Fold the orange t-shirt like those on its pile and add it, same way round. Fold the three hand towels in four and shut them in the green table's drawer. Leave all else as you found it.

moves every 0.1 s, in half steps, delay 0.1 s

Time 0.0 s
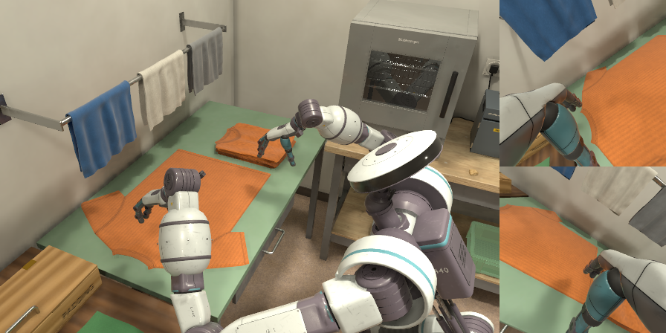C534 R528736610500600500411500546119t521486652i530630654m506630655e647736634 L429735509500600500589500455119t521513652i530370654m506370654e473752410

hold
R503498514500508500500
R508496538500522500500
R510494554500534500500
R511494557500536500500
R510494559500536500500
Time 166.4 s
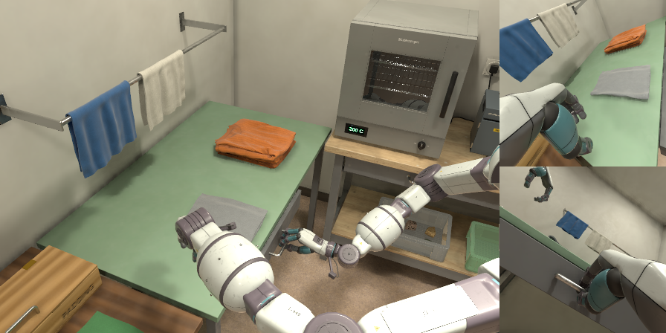C534 R539803554424555535450417523000t522550652i531567654m506567653e681743580 L457735480496600508545509411043t522473653i530410655m506410654e541683364

R542494479
R544494478
R547494476
R548494475e527496507
R550494475e527494509
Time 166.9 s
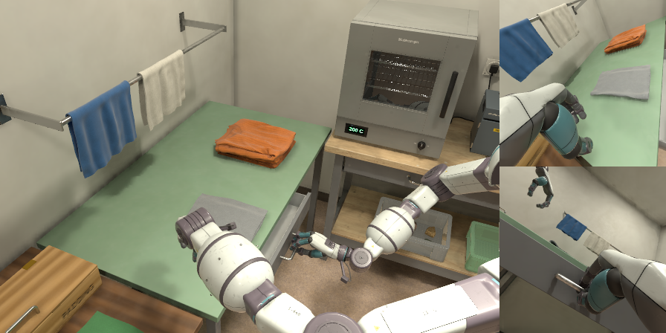C534 R548803550424555535450417523000t522550652i531567654m506567653e688743581 L457735480496600508545509411043t522473653i530410655m506410654e541683364

R550494475
R550494475
R550494475
R550494475
R550494475e524496504
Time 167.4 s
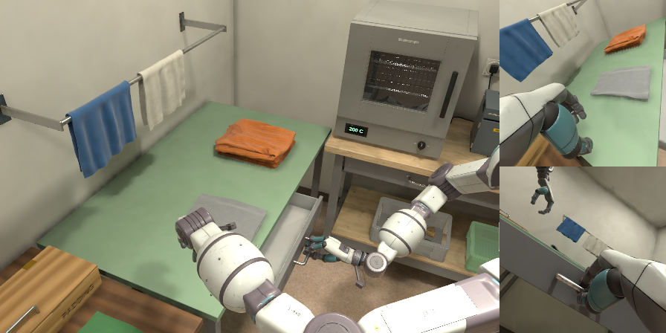C534 R562803543424555535450417523000t522550652i531567654m506567653e696743582 L457735480496600508545509411043t522473653i530410655m506410654e541683364

R548494475e522494505
R545494476e523496503
R545494476e523498501
R542494477
R537494479
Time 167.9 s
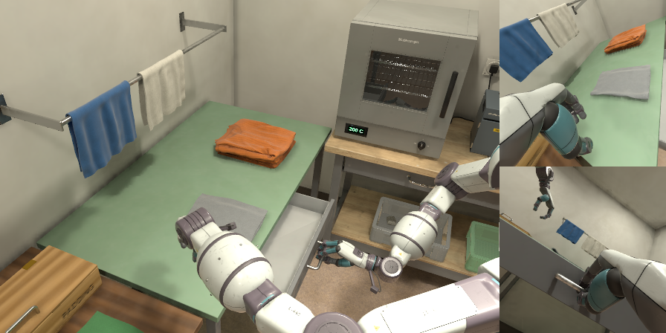C534 R574803538424555535450416523000t522550652i531566654m506567653e702743583 L457735480496600508545509411043t522473653i530410655m506410654e541683364

R532494481
R526494485
R521494487
R515494489
R510494491
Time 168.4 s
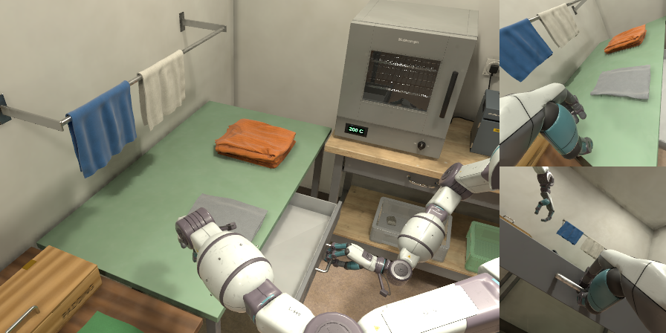C534 R581803535424555535450416523000t522550652i531566654m506567653e707743583 L457735480496600508545509411043t522473653i530410655m506410654e541683364

hold
hold
hold
R509496493
R519500491
R525500487
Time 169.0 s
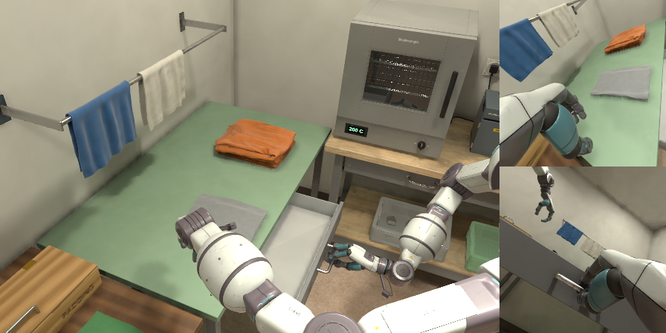C534 R582803534424555535450416523000t522550652i531566654m506567653e708743583 L457735480496600508545509411043t522473653i530410655m506410654e541683364

R524498489e507496503
R515498491
R506498496
hold
hold
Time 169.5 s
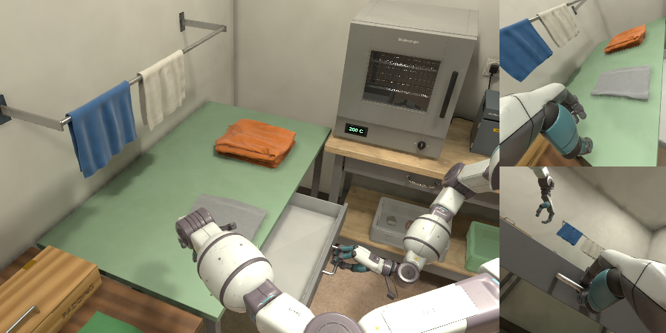C534 R586803532424555535450416523000t522551652i531566654m506567653e709742583 L457735480496600508545509411043t522473653i530410655m506410654e541683364

R511498494
R519498491
R524498489
R523498488
R517496492
hold
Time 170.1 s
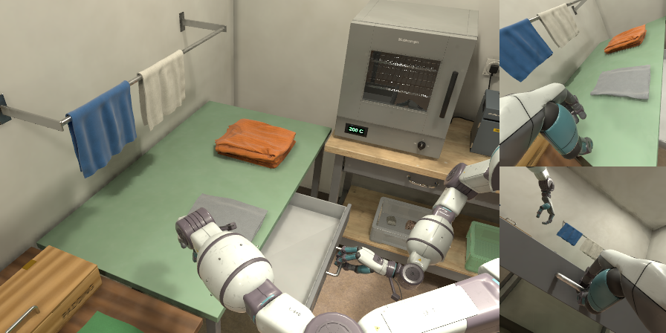C534 R590803531424555535450416523000t522551652i531566654m506566652e711743582 L457735480496600508545509411043t522473653i530410655m506410654e541683364

hold
hold
R509496495
R519496491
R525496487
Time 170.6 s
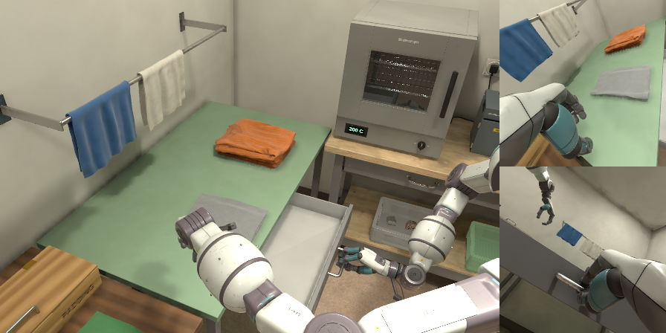C534 R591803530424555535450416523000t522551652i531566654m506566652e712743582 L457735480496600508545509411043t522473653i530410655m506410654e541683364

R524496489
R517496492
hold
Rt505526489i498480491m500495498
hold
R503496497
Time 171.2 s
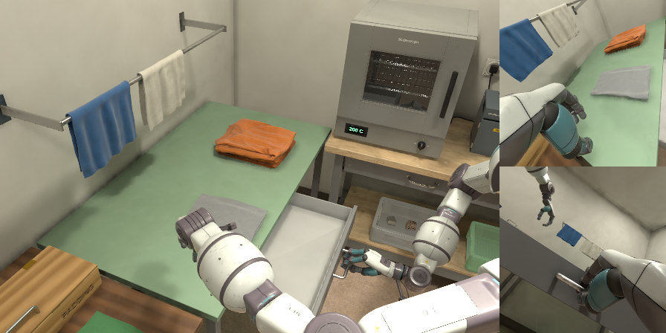C534 R595803528424555535450416523000t522551652i532565654m506565652e714743582 L457735480496600508545509411043t522473653i530410655m506410654e541683364

R509496493e498498504
R518496488
R523496486
R523496486
R517498490t504527488i496480490
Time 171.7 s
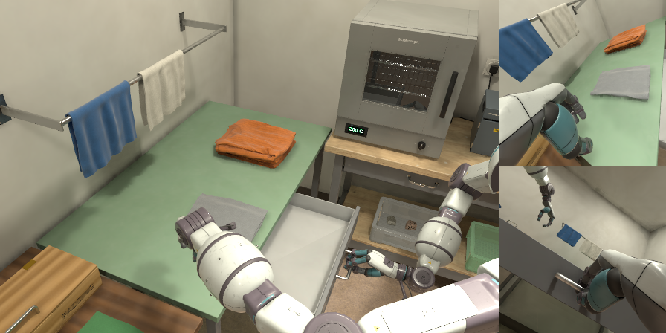C534 R598803527424555535450416523000t523551652i533565654m506565652e715742582 L457735480496600508545509411043t522473653i530410655m506410654e541683364

hold
hold
hold
R511496494
R520496489
R525496487
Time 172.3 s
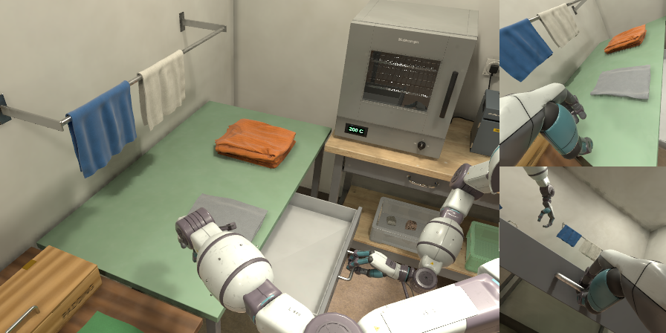C534 R600803526424555535450416523000t522551652i531565653m506565652e716743582 L457735480496600508545509411043t522473653i530410655m506410654e541683364

R524496489
R517496492
hold
hold
hold
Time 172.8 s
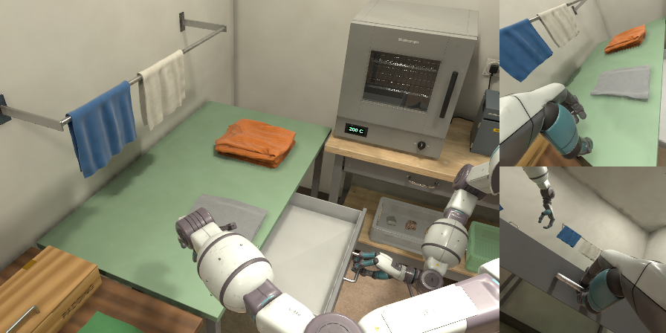C534 R604803524424555535450416523000t522551652i531564653m506565652e719743581 L457735480496600508545509411043t522473653i530410655m506410654e541683364

R511496494
R520496489
R525496487e506496501
R524496489
R517496492
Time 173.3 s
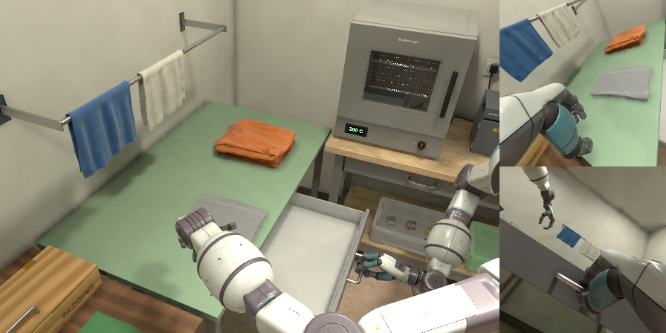C534 R608803523424555535450416523000t522550652i531564653m506564652e720742581 L457735480496600508545509411043t522473653i530410655m506410654e541683364

hold
hold
hold
R503496497t503521491i498485493m500497498 Lt500501500i500499500m500499500
R501496498t501507498i499495498m500499500
Rt500499500i501500500m500501500
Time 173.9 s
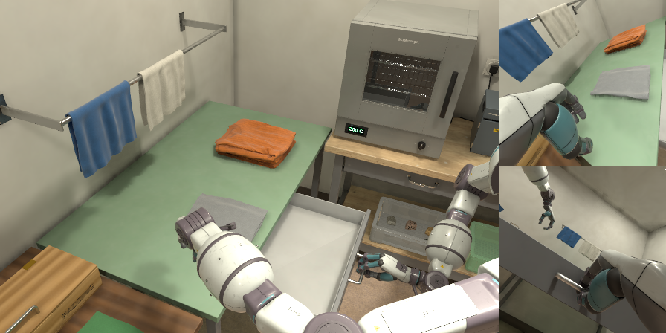C534 R608803522424555535450416523000t522550652i530565653m506565652e720742581 L457735480496600508545509411043t522474653i530410655m506410654e541683364

Ri501501500
R503498497m500501500
R506498496t501501500i500501500m500501500
R510494496t501499500i500503500m500503500
R513490495t500494500i500509500m500509500
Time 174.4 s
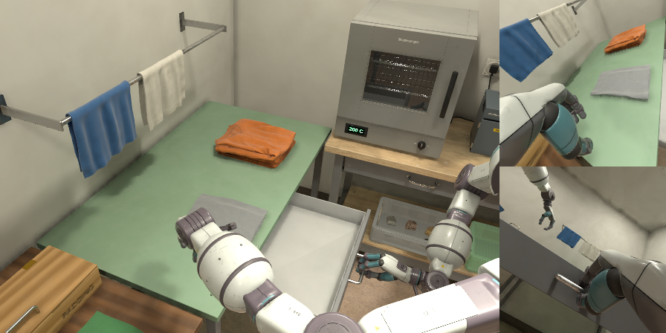C534 R609802522424555535450416523001t522547653i531568654m506568653e720742581 L457735480496600508545509411044t522474653i530410655m506409654e541683364

R518488493t500488500i500514500m500514500
R521486492t500484499i499518500m500516500
R515478495t500484500m500513501
R507470499499500497500i499509500m500509501
R504454502497500497500t499496501e505476519
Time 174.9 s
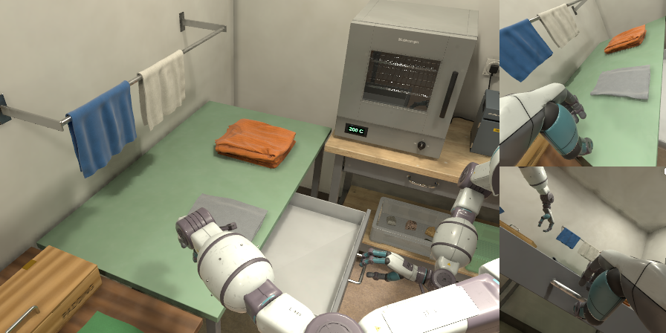C534 R613798520424555535450417523039t522528653i531588654m506587654e723741582 L457735480496600508545509411044t522474653i530410655m506409654e541683364

R505440504498500495500e507468525
R498422510497500492500e509458530
R488408517494500489500e509448534
R475408524493498486500e502440540
R460416533494496484500e494440541
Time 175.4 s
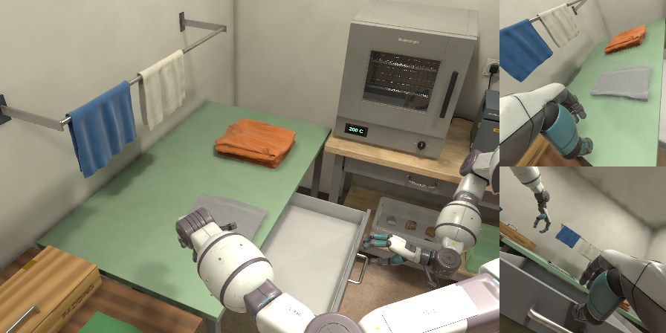C534 R612779523429563533443422526045t521526654i530591654m506590654e725731589 L457735480496600508545509411044t522474653i530410655m506409654e541683364

R440434540493496482500e482446538
R427450543493494482500e473450534
R418460545493494482500e466456529
R415468546493494482500e461462525
R415468546493496482500e458464523 L500502504
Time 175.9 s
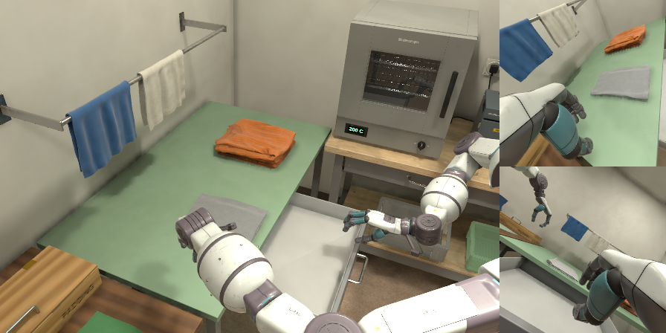C534 R594765534440576525430435528045t521526654i530591654m506590654e720717598 L457735480496600508545509411044t522474653i530410655m506409654e541683364

R415468546493496482500e456464522 L501504509500498500500
R415468546493494482500e455464520 L504508517500496500500
R414470548492494483500e451464518 L505512524500494500500
R412472548492496483500 L506516531498492499500
R411474547494496482500 L508518538498488499500
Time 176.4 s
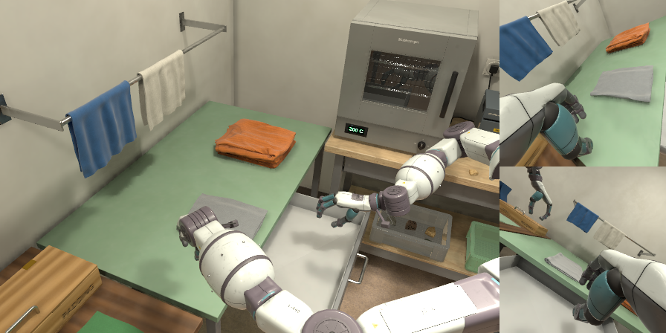C534 R572758546452586517419449529045t521526654i530591654m506590654e707708604 L458737484496600508548509412044t522474653i530410655m506409654e541683366

R408484542494494482500 L508522547498486499500
R407494541495494485500e431484503 L510526554500486500500
R406500538495494485500e426484501 L510528559500486500500
R406502538495496485500e425486497 L513532562498484499500
R406504538495496485500e424488494 L513532566498482499500
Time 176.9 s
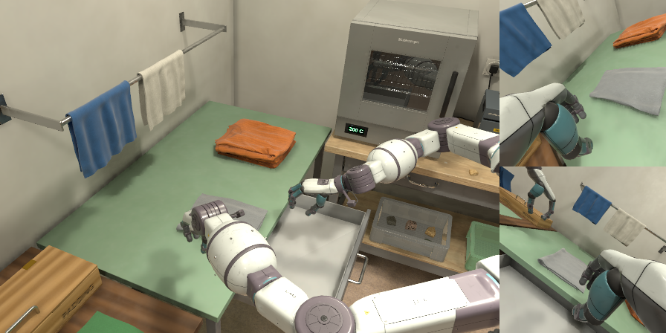C534 R548755556466593511411464527045t521526654i530591654m506590654e689703605 L460743497497600506558507419044t522474653i530410655m506409654e539685376

R407504539495494485500e421486491 L513534571498482499500
R408506537495494485500e420484488 L513538573498482499500
R404502537497496486500e416482484 L513534573497480501500
R404504537497496486500e414482478 L513534571497480501500
R406506538497494486500e413482474 L515536572498482499500
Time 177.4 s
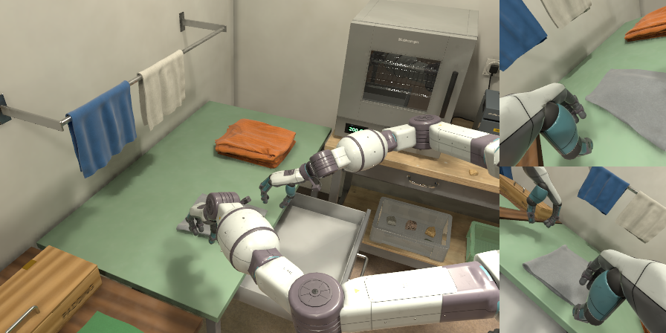C534 R526756565478597506406477524045t521526654i530591654m506590654e668699602 L463752514497600504570505429044t522474653i530410655m506409654e538688393

R406506538497496486500e410480471 L512530568500482500500
R406510536497496486500e407484463 L511532566497482501500
R408522533497496488500e408494455 L511530561497484501500
R411528532498496490500e412498447 L511524557499486502500
R421536527501496492500e419504446 L510526548497488501500
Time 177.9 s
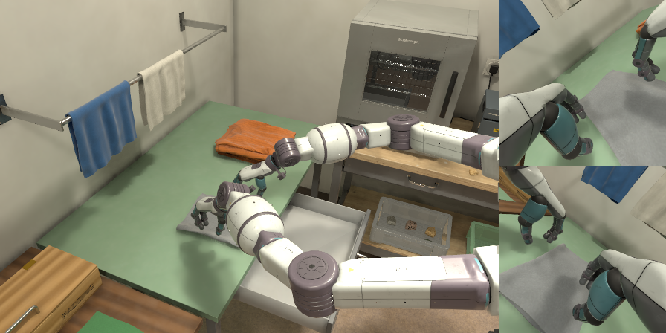C534 R499759575492600501402492520045t521526654i530591654m506590654e643694593 L467761534498600502582503443044t522474653i530410655m506409654e539691412

R432532521502496494500e427506447 L508520543498488499500
R445528516502498496500 L507516535500490500500
R457522514502498496500 L505512528499492502500
R471520512 L505510519
R482514507 L502504512500498500500
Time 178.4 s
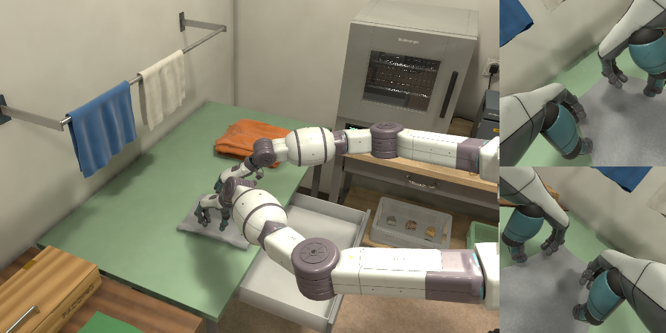C534 R484765579498600500401498517045t521526654i530591654m506590654e624695580 L469766543498600501586502450044t522474653i530410655m506409654e542694426

R492510503 L500502504
R498504499500500500500
hold
hold
hold
hold
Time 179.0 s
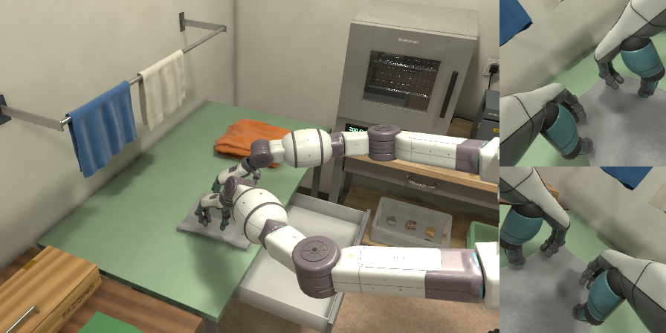C534 R482767580498600500401498516045t521526654i530591654m506590654e622696577 L469766544499600501587502451044t522474653i530410655m506409654e543694428

R499500502
hold
R499500502
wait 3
R500510500 L500508500
R500520500500502500500 L500518500
R503526499 L499526502500502500500
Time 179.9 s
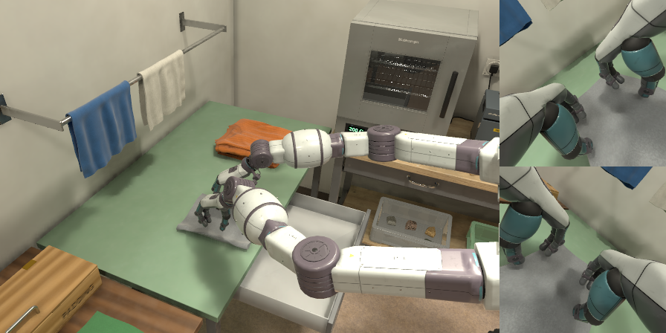C534 R482768580498600500401498517045t521526654i530591654m506590654e621696576 L469767544499600501587502451044t522474653i530410655m506409654e543694428

R501524498500502500500 L497524501
R502522501 L497522501500502500500
R502520501500502500500 L500522500
R500518500 L500520500500502500500
R501516498 L500516500
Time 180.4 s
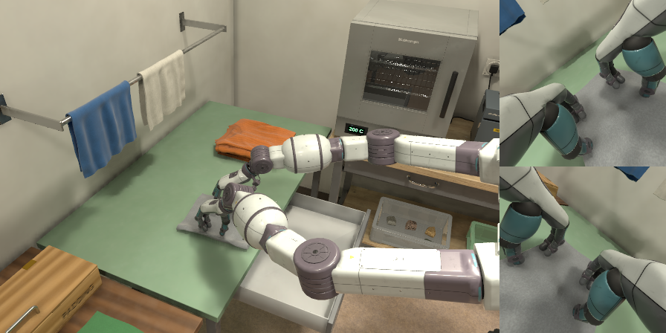C534 R482774581498600500402498518045t521526654i530591654m506590654e621699575 L469774544499600501586502449044t522474653i530410655m506409654e545698429

R500510500 L499510502
R500506500500502500500 L500506500e499496502
R500506500 L500506500
R500508500
Rt501500499 L500508500500500500500
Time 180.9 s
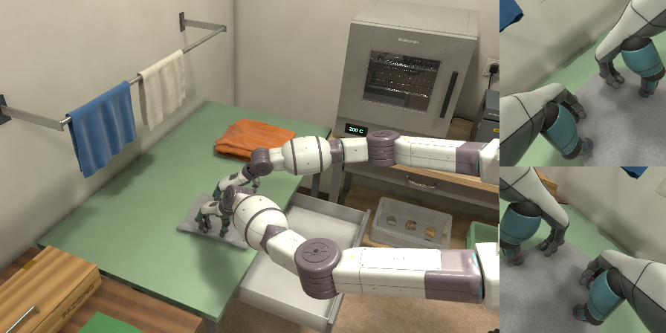C534 R482776580498600500402498519044t521526653i530591654m506590654e621701574 L469775544498600501586502449044t522474653i530410655m506410654e545698430

Ri499499500
Ri499499501
Lm500500501
Rt501503500i500499500m500499500 Lt500499500i500502500m500501500
Rt502514498i500492498m500495499 Lt500495500i500505500m500504500
R500508500t502524495i500486496m500491498 Lm500505500
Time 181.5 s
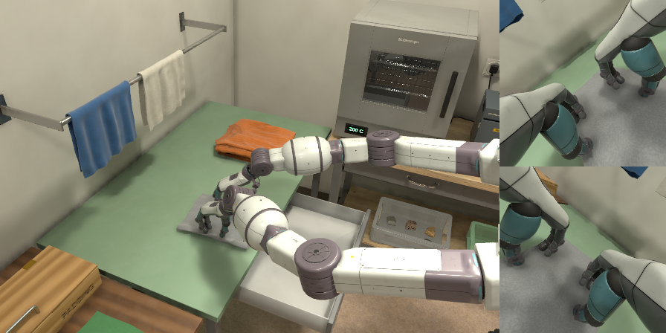C534 R482776580498600500402498519043t521527652i529590655m506590654e621701574 L469775544498600501586502449043t522474653i530410655m506411654e545698430

Rt503528492i500482495m500490497 Li500505500
Rt502521494i500486497m500491498 Lt500496500i500505500m500504500
Rt501513496i500490498m500493499 Li500505500m500504500
Ri500491498m500494499 Lt500496500i500505500m500504500
Rt501511497i500490497m500493499 Lt500496500i500505500m500504500
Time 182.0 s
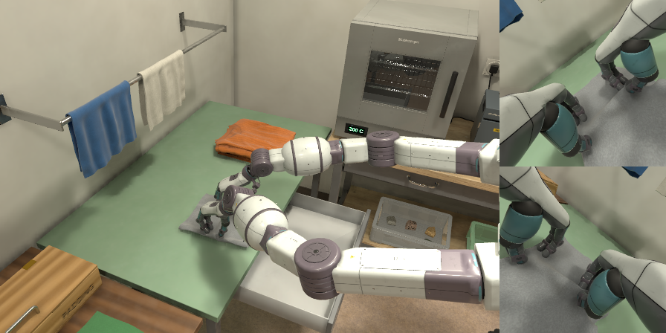C534 R482777580498600500402498519005t524552647i530575651m506579652e621701574 L469775544498600501586502449031t521469653i530417655m506417654e545698430

Rt501512496i500489497m501493499 Lt500496500i500505500m500504500
Rt501513496i500488497m501493499 Lt500495500i500506500m500504500
Rt501514495i500486496m500493498 L498506499t500495500i500506500m500504500
Ri499486496m500493498 Lt500495500i500506500m500505500
Rt500515494i499485495m500492498 Lt500495500i500507499
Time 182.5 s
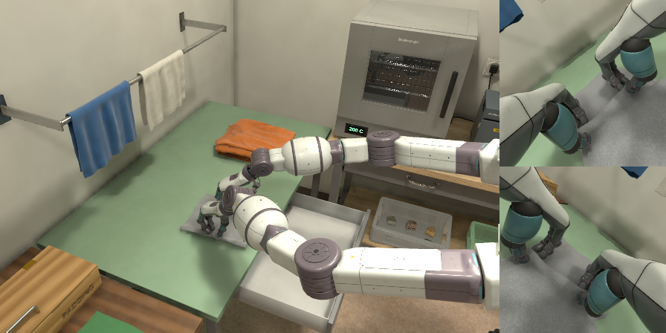C534 R482776580498600500402498519001t524552649i530574653m506574653e621701574 L469775545498600501586502449019t521463653i530425655m506423654e545698430

Rt501516494 Lt500495500i500507499m500505500
Rt501517494i500484495m500492498 Lt500494500i500507499m500505500
Lt500494500i500506500m500505500
Rt501518493i500483494m501492497 Lt500493500i500506500m500505500
Rt501519492i499482493m501491496 Lt500498499i500507499m500506500
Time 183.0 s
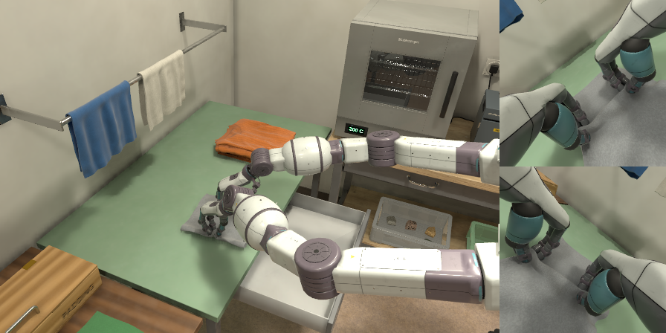C534 R482776580498600500402498519000t524552650i530573654m505572654e621701574 L469775545498600501586502448009t521459654i530432656m506428655e545698430

Li500504499m500506500
Lm500507499
Lt500494499i499504499m500502499
Lt501483495i499510496m500504497
Lt503472491i499518493m500507496
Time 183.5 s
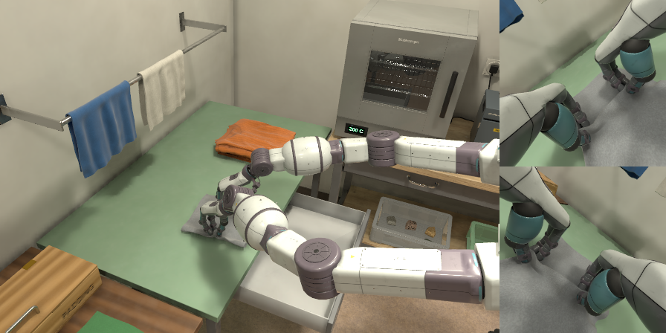C534 R482776580498600500402498519000t524552650i529573654m506572654e621701574 L469775545498600501586502448007t521461654i530435656m506433655e545698430

Lt504464487i499522490m501511495
Lt504466487
Lm501510495
Lt504466487i500522490m500510495
hold
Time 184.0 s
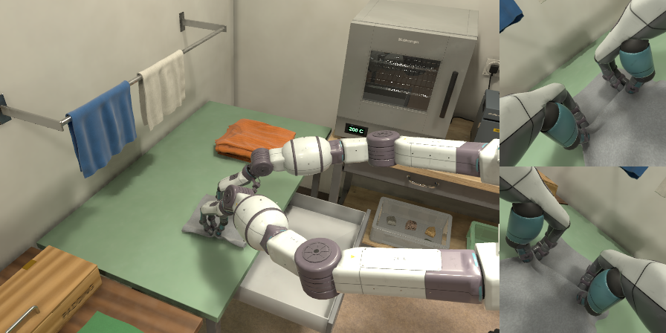C534 R482776580498600500402498519000t524552650i529573654m506572654e621701574 L469775545498600501586502448002t521458654i527436655m507434654e545698430

R499508502
R499500502 L498502499
R499494502e501488507 L498496499t503466486m501510495
R499488502t501520492 L498490499
R499482502 L499484497m501510495
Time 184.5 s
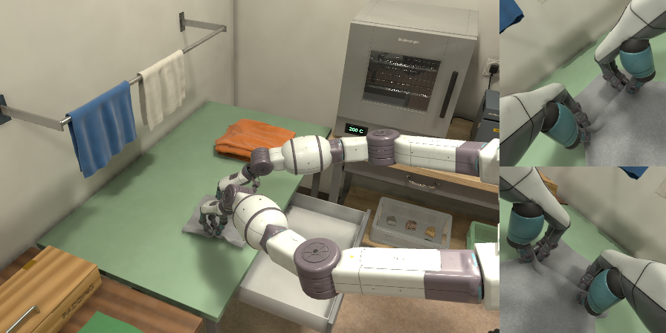C534 R482775580498600500402498519000t524552650i529573654m506571653e621700575 L469774545498600501586502449001t523457654i532437655m506435654e545698430

R500476500 L501476498
R502472501i500481493m501491497 L501474498
R502466501 L500468500
R499462502 L499462502
R500456500t501521491i500480493m500491496 L500456500e492474494
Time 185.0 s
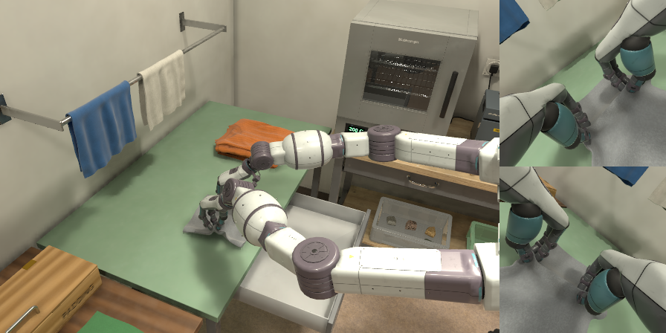C534 R482768580498600500402498519000t524552650i529573654m506571654e622697577 L469767544498600501586502449001t523457654i532437655m506435654e543695428

R500454500 L501454498e492472492
R500448500i500480492 L500448500e492472492
R501448498t501522491m501491496 L500446500e492474494
R500444500 L500446500e492474492
R499444502 L500444500e493472495
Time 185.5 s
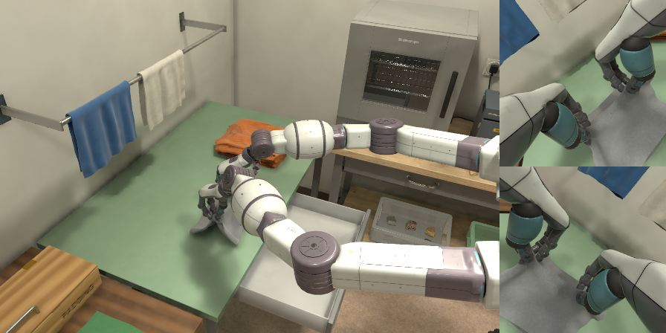C534 R482754580498600500402498519000t525552651i531572655m506570654e623691580 L469754544498600501586502449001t523457654i532437655m506435654e541689426

R500446500t500523490i498480492m500491496 L500444500e493472495
R501446498 L500448500e495474496
R501454498 L500454500
R497454501 L500456500
R500464500 L500464500
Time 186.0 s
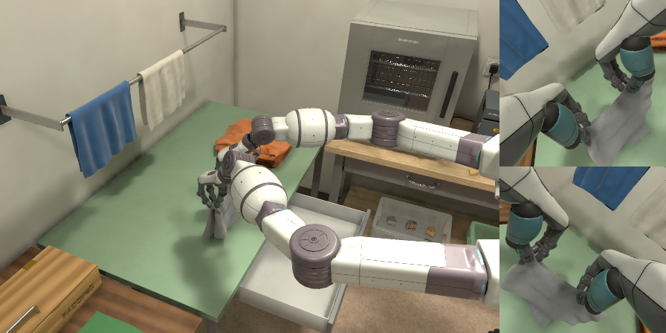C534 R482740580498600500402498519000t524552651i530573655m506569654e623684582 L468740544498600501586502449001t523457654i532436655m506435654e540682425

R500472500 L500472500
R500480500 L500478500
R500486500 L500486500
hold
hold
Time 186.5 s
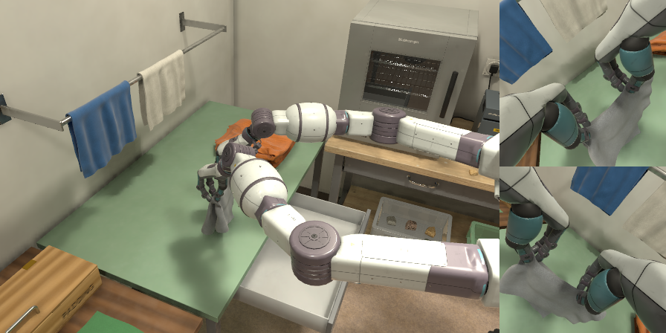C534 R482735580498600500402498519000t524552651i530573655m506569654e623681582 L469734544498600501586502449001t523457654i532436655m506435654e539679424

hold
L500500500
hold
hold
hold
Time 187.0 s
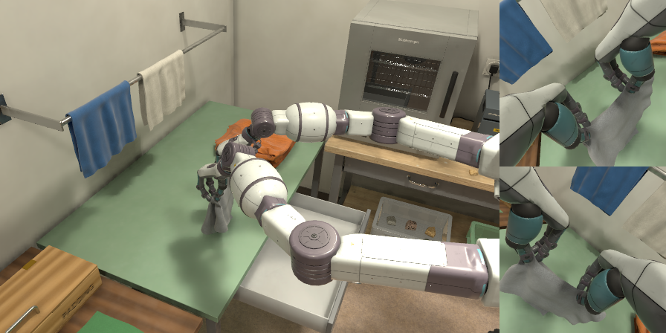C534 R482734580498600500402498519000t524552651i530573655m506569654e623681582 L469734544498600501586502449001t523457654i532436655m506435654e539678424

hold
hold
hold
hold
hold
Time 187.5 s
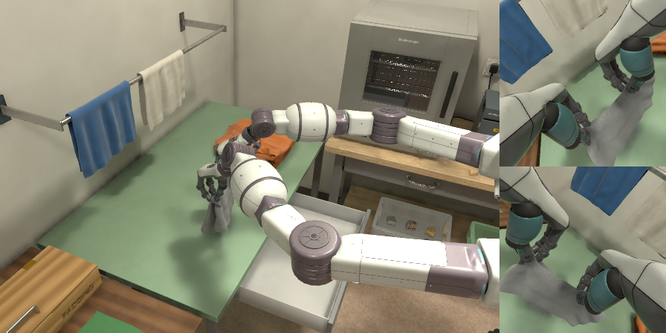C534 R482734580498600500402498519000t524552651i530573655m506569654e623681582 L469734544498600501586502449001t523457654i532436655m506435654e539678424

hold
hold
hold
hold
hold
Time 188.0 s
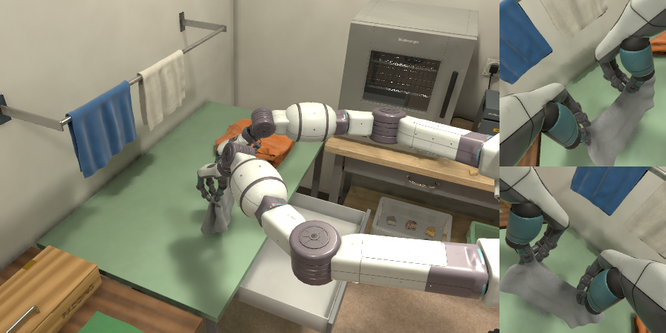C534 R482734580498600500402498519000t524552651i530573655m506569654e623681582 L469734544498600501586502449001t523457654i532436655m506435654e539678424

hold
hold
hold
hold
hold
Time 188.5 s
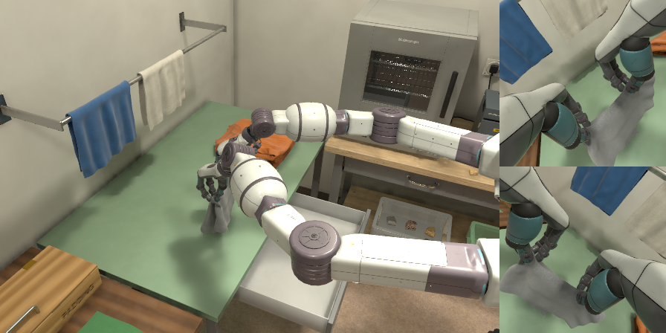C534 R482734580498600500402498519000t524552651i530573655m506569654e623681582 L469734544498600501586502449001t523457654i532436655m506435654e539678424

hold
hold
hold
hold
hold
hold
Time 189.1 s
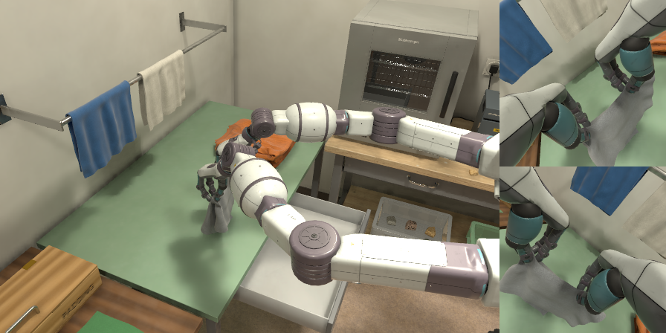C534 R482734580498600500402498519000t524552651i530573655m506569654e623681582 L469734544498600501586502449001t523457654i532436655m506435654e539678424

hold
hold
hold
hold
R505498493502506501500 L494500498500508500500
R510498487502514501500e505490509 L490502493500516500500
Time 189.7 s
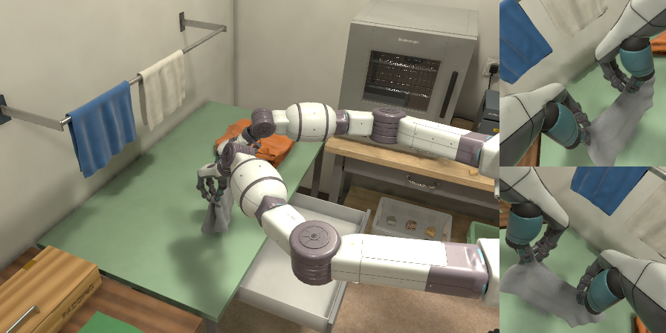C534 R482734580498600500402498520000t524552651i530573655m506569654e623681582 L469734544498600501585502448001t523457654i532436655m506435654e539678424

R512502481500520500500 L487502490500520500500
R512504477500524500500 L485502489500524500500
R514508471501526498500 L483504488500526500500
R511508468501528498500 L479508489501528498500e501502494
R510510465500530500500 L477510488503530499500
